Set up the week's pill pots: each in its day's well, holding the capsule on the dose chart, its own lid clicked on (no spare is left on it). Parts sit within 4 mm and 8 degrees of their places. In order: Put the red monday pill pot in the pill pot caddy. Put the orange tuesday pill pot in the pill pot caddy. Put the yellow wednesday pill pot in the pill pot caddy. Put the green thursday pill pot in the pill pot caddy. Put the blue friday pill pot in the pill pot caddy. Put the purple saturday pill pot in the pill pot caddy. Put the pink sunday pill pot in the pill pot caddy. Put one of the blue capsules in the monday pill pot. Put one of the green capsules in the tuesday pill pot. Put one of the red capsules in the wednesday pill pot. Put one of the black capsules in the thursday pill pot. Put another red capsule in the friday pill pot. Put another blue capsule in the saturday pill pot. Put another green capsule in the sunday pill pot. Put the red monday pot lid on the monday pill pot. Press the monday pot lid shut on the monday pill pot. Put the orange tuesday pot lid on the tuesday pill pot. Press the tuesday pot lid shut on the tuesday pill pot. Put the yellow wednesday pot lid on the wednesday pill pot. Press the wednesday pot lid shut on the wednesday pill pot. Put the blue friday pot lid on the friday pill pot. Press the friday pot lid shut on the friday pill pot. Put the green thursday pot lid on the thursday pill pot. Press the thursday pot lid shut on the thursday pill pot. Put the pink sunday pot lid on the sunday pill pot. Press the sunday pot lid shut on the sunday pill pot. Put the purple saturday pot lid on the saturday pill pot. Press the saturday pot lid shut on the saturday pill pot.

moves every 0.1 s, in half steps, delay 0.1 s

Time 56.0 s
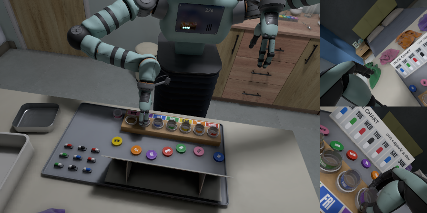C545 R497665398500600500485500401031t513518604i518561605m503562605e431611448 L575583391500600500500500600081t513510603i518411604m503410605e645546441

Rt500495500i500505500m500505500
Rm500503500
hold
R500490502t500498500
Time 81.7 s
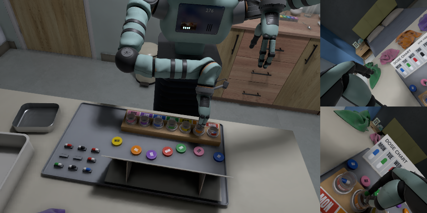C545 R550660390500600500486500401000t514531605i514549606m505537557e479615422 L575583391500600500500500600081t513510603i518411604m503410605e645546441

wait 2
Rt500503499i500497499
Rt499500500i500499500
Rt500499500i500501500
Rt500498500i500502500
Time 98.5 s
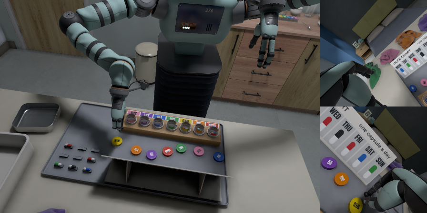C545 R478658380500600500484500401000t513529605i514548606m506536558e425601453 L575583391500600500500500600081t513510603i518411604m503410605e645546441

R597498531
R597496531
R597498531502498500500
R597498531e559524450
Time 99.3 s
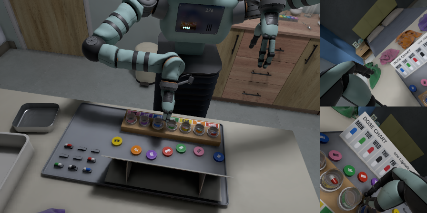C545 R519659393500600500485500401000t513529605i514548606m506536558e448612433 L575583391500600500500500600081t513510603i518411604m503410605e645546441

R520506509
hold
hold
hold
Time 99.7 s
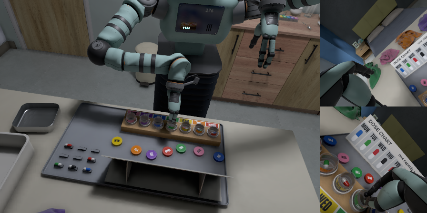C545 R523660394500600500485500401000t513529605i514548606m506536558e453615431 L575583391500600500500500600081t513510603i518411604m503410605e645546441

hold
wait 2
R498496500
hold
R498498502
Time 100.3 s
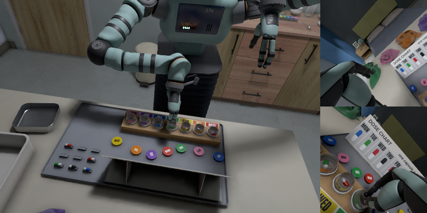C545 R523660394500600500485500401000t513529605i514548606m506536558e453615431 L575583391500600500500500600081t513510603i518411604m503410605e645546441

hold
hold
Rt500502499i500498499
Rt500499500i500499500
Ri500501500
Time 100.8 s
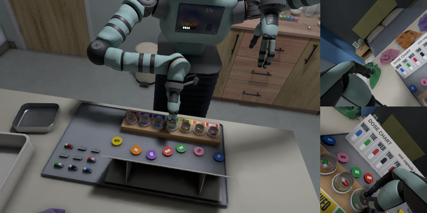C545 R523660394500600500485500401001t513529605i514548606m506536558e453615431 L575583391500600500500500600081t513510603i518411604m503410605e645546441

Rt500499500i500502500
Rt500498500i500503500
Rt500497500i499503500
Ri499504500m500500501
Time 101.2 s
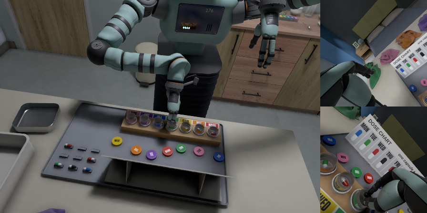C545 R523660394500600500485500401003t513527605i513550606m506536558e453615431 L575583391500600500500500600081t513510603i518411604m503410605e645546441

Rt500499500m500500502
Rm500499503
hold
Rm500500502
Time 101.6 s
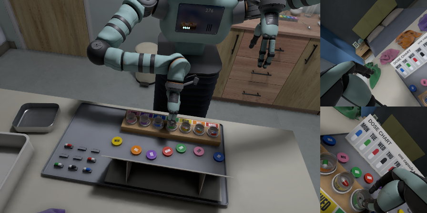C545 R523660394500600500485500401007t513525605i513553606m506536560e453615431 L575583391500600500500500600081t513510603i518411604m503410605e645546441

hold
hold
R494482500i500499500m499501501
R482470498t500498500i500501500
R454474491t500497500i500503500m500500501
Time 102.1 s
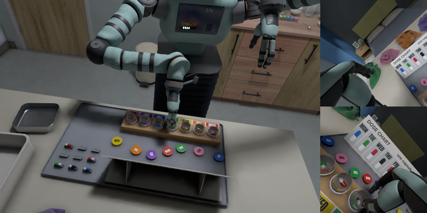C545 R522658393500600500485500401007t513525605i513554606m505536562e452614431 L575583391500600500500500600081t513510603i518411604m503410605e645546441

R423482482
R407490479
R401498477
R399502477
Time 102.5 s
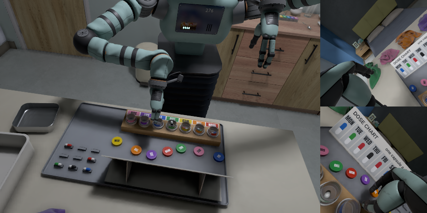C545 R505655389500600501485500401011t512522605i513556606m505536563e440609438 L575583391500600500500500600081t513510603i518411604m503410605e645546441

R399504477
R401504475
R401504475
R401504477e467470543
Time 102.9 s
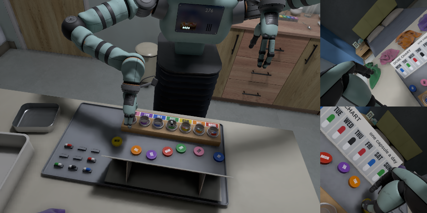C545 R482657383500600501485501401012t512522605i513557606m505536563e427603450 L575583391500600500500500600081t513510603i518411604m503410605e645546441

R399504477e473470537
R401504477
R401504477
R401504477498500500500
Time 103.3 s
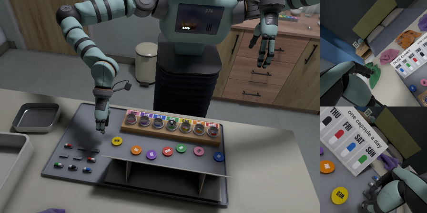C545 R459659377500600501485501401012t512522605i513557606m505536563e421597459 L575583391500600500500500600081t513510603i518411604m503410605e645546441

R401504477
R403506477
R409510478
R432512484
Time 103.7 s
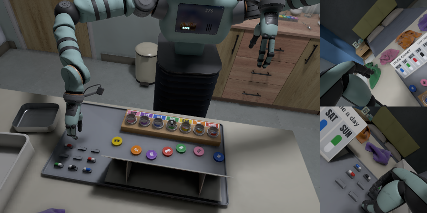C545 R437661372501600500485500401012t512522605i513557606m505536563e419595463 L575583391500600500500500600081t513510603i518411604m503410605e645546441

R458510491
R482504496
hold
hold
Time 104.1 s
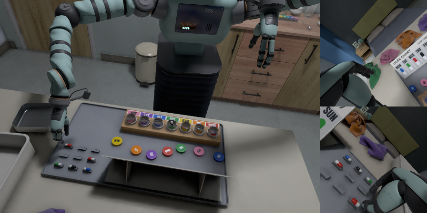C545 R428663369500600500485500401012t512522605i513557606m505536563e419597462 L575583391500600500500500600081t513510603i518411604m503410605e645546441

hold
R502498502
R502510504500498500500
R502530506500496500500
R502542508t500503499i500496499
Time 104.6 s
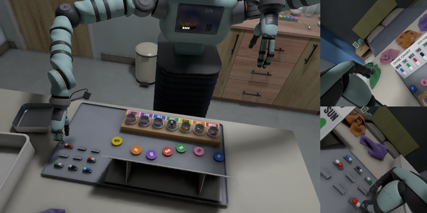C545 R429665370500600500486500401012t512522605i513557606m505536563e420597462 L575583391500600500500500600081t513510603i518411604m503410605e645546441

R502538506t501506499i501494499m500500498
R502528502t500505500i500494500m499500500
R502518502i500496500
R504508502t500503500i500496500m500500501
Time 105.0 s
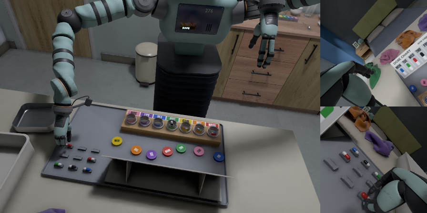C545 R429673370500600500487500401005t513527604i513552605m505536562e421602462 L575583391500600500500500600081t513510603i518411604m503410605e645546441

Rt500504500i501495500
Rt500504500i501495500
Rt500501500i500497499
Rt500503499i500496498m500500498
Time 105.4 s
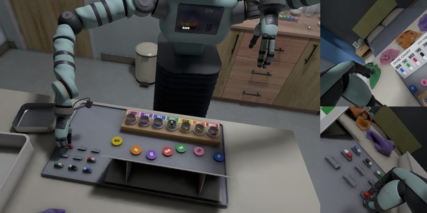C545 R429675370500600500487500401001t513529605i514548606m505536562e421603461 L575583391500600500500500600081t513510603i518411604m503410605e645546441

Rm500500497
Rt501506499i501495499
Rm500500497
hold
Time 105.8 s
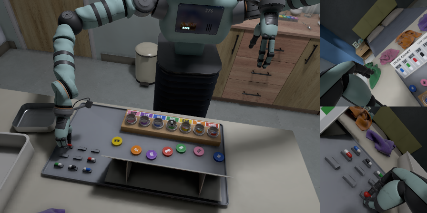C545 R429675370500600500487500401001t513529605i513548605m505536560e421603461 L575583391500600500500500600081t513510603i518411604m503410605e645546441

hold
hold
R502496504
hold
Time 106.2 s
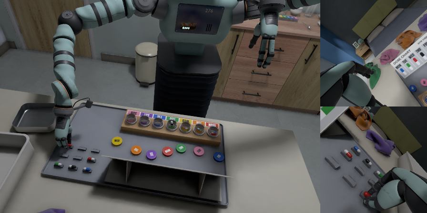C545 R429675370500600500487500401000t513529605i514548606m505537558e421603461 L575583391500600500500500600081t513510603i518411604m503410605e645546441

hold
R504476502
R508454504
R526436509
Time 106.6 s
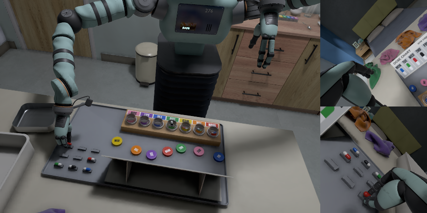C545 R429672370500600500487500401000t513529605i514548606m505537558e420602462 L575583391500600500500500600081t513510603i518411604m503410605e645546441

R548430517
R573442524
R593460531
R603480533e504494490
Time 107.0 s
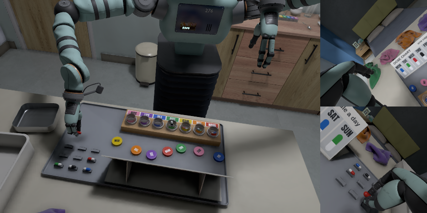C545 R442659374500600500487500401000t513529605i514548606m505537558e419595464 L575583391500600500500500600081t513510603i518411604m503410605e645546441

R607492535
R607496535502502500500
R607496535
R609496535
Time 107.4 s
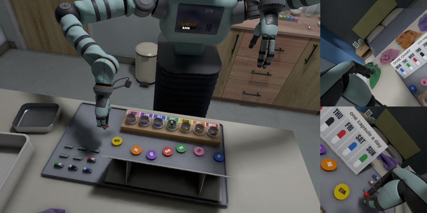C545 R465658382500600500486500401000t513529605i514548606m505537558e420596461 L575583391500600500500500600081t513510603i518411604m503410605e645546441

R607498535
R607498535
R605498535
R605500533
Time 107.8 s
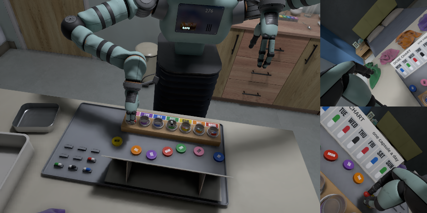C545 R489658389500600500486500401000t513529605i514548606m505537558e426603452 L575583391500600500500500600081t513510603i518411604m503410605e645546441

R599502533
R577506526
R550510517
R524506511
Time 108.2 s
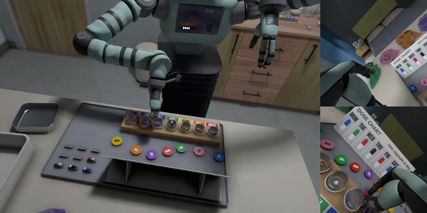C545 R508659395500600500486500401000t513529605i514548606m505537558e438612441 L575583391500600500500500600081t513510603i518411604m503410605e645546441

hold
hold
R498498502498502500500
hold
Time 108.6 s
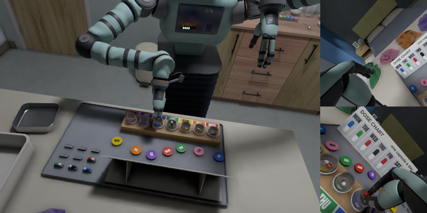C545 R510660396500600500486500401000t513529605i514548606m505537558e441614439 L575583391500600500500500600081t513510603i518411604m503410605e645546441

R500498502500500500500
hold
R500496500
R500498498500502500500
hold
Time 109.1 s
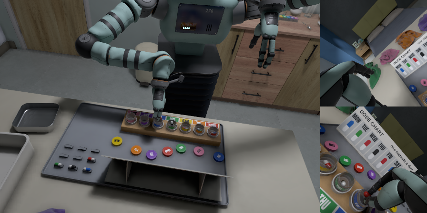C545 R510660396500600500485500401000t513529605i514548606m505537558e441614439 L575583391500600500500500600081t513510603i518411604m503410605e645546441

hold
hold
Rt500503499i500497499
Rt499500500i500499500
Rt500499500i500501500
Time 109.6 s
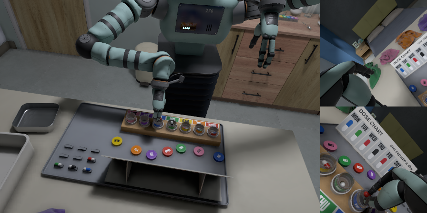C545 R510660395500600500484500401001t513529605i513548606m505537558e441614439 L575583391500600500500500600081t513510603i518411604m503410605e645546441

Rt500498500i500502500
Rt501498500i500503500
Rt501497500i500503500
Rt500497500i499504500m500500502
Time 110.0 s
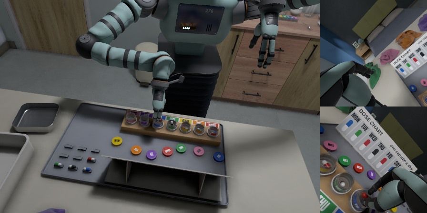C545 R510660395500600500484500401004t513527605i513550606m505537558e441614439 L575583391500600500500500600081t513510603i518411604m503410605e645546441

hold
Rt500500499m500500503
Ri500500499
Rm500500502
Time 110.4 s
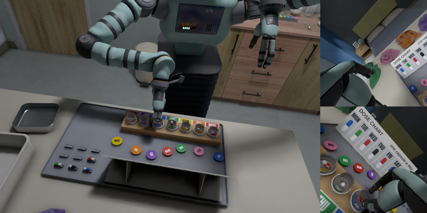C545 R510660395500600500484500401007t513525605i513553606m505536561e441614439 L575583391500600500500500600081t513510603i518411604m503410605e645546441

hold
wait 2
R496482498
R486470490t500497500i500504500
R461474469
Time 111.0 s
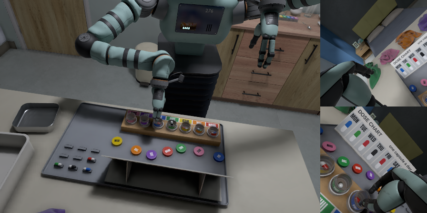C545 R509658395500600500484500401007t513525604i513553605m505537562e441613439 L575583391500600500500500600081t513510603i518411604m503410605e645546441

R439482450e467468521
R424492438e467470525
R418500434
R418506434500498500500
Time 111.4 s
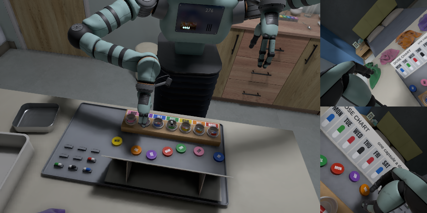C545 R495656383500600500484500401011t513523604i513556605m505537562e434607443 L575583391500600500500500600081t513510603i518411604m503410605e645546441

R420506434
R420506434498500500500
R418506432
R418506434
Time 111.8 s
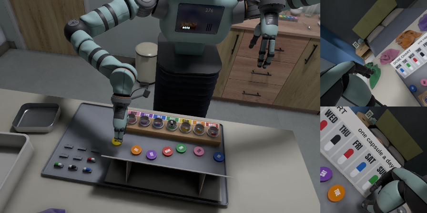C545 R476658367500600501485501401011t513523604i513557605m505537562e431604447 L575583391500600500500500600081t513510603i518411604m503410605e645546441

R420506434
R422508434
R428512440
R445514455
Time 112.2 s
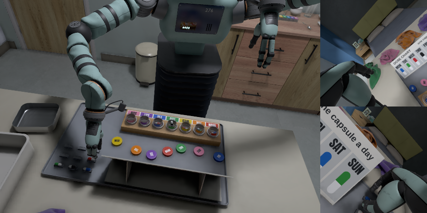C545 R458660352501600501485501401011t513523604i513557605m505537562e433605444 L575583391500600500500500600081t513510603i518411604m503410605e645546441

R465514473
R486508488
hold
R502498502
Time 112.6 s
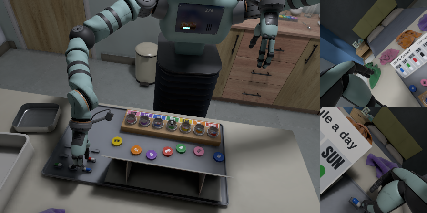C545 R451663346500600500485500401011t513523604i513557605m505537562e436607441 L575583391500600500500500600081t513510603i518411604m503410605e645546441

hold
hold
R502520504500496500500
R500540508t500502500i500498500
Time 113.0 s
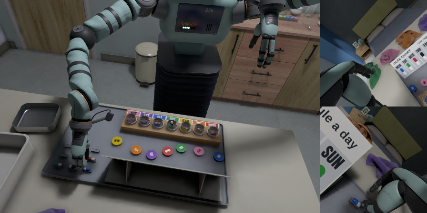C545 R451664346500600500486500401011t513523604i513557605m505537562e436607441 L575583391500600500500500600081t513510603i518411604m503410605e645546441

R500542506500498500500i500499500
R500534504t500504499i500497499m500500498
R504522502t500503500i500497500m500500501
R502512502t500503501m500500501
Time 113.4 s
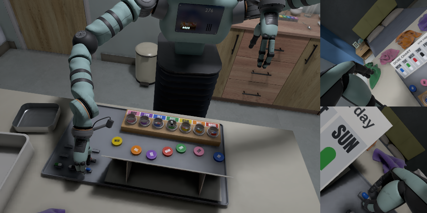C545 R451674347500600501487501401007t513525604i513554605m505537561e438612441 L575583391500600500500500600081t513510603i518411604m503410605e645546441

Ri500498501
Rt499503500i500496500
Rt499505500i500495500
Rt500505500i501495500
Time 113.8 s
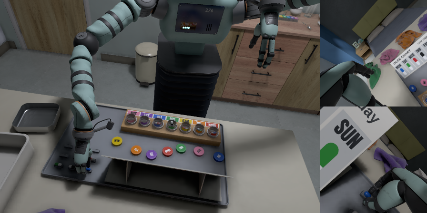C545 R451675347500600500487500401003t513528605i513551605m505536563e439613441 L575583391500600500500500600081t513510603i518411604m503410605e645546441

Rt500505500i500495500
Rt501503499i501497499m500500499
Rt501504498i501496498m500500498
Rm500500497
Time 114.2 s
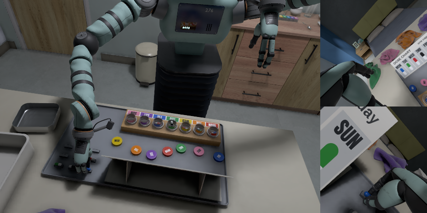C545 R451675347500600500487500401000t513530605i513549606m505537562e439613441 L575583391500600500500500600081t513510603i518411604m503410605e645546441

R502494502m500500497
R502478504t500504499i500497499m500500497
R504456508
R517438520
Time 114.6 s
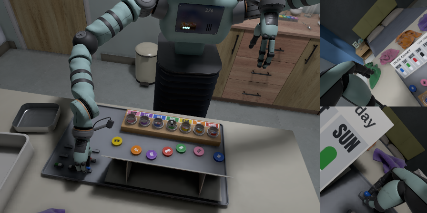C545 R451672347500600500487500401000t513530604i514549605m505537558e438612441 L575583390500600500500500600081t513510603i518411604m503410605e645546441

R531432533e470462517
R547442553
R562460570500502500500
R568476576
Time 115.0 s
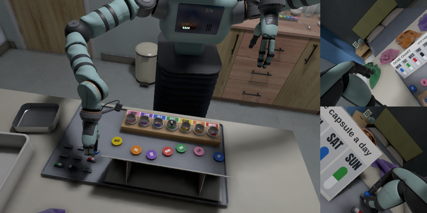C545 R459660356500600500487500401000t513530605i513549605m506537558e431605445 L575583391500600500500500600081t513510603i518411604m503410605e645546441

R572488580
R572496582
R572498580502502500500
R574498582
